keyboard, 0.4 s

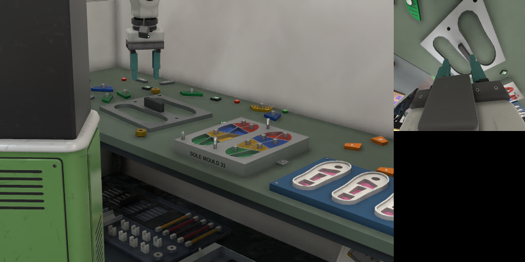R -134 426 1671, 0 100 -1, 97 0 24, 48. Base. Camera 531, 0 33 94, 100 -1 0

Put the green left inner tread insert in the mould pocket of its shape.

> a42 f8 w84 e1
